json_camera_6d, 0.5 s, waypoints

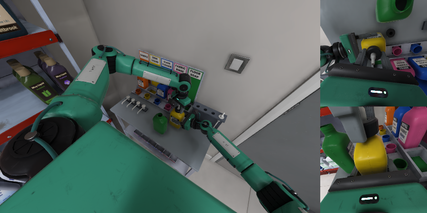R 113 74 782, -77 -24 60, 59 -62 51, 62. L 118 16 709, 1 65 76, -59 -61 53, 44. Base. Camera 734, 0 -65 -76
{"right": {"position": [0.113, 0.074, 0.782], "rotation": [-0.249, -0.747, -0.616, 0.593, -0.621, 0.513], "gripper": 0.062}, "left": {"position": [0.118, 0.016, 0.709], "rotation": [-0.808, 0.452, -0.377, -0.589, -0.614, 0.526], "gripper": 0.044}, "base": [0.000, 0.000, 0.000]}

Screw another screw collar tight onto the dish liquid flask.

{"right": {"position": [0.114, 0.074, 0.783], "rotation": [-0.247, -0.751, -0.613, 0.593, -0.617, 0.517], "gripper": 0.057}, "left": {"position": [0.118, 0.017, 0.709], "rotation": [-0.973, 0.178, -0.146, -0.230, -0.740, 0.632], "gripper": 0.059}, "base": [0.000, 0.000, 0.000]}
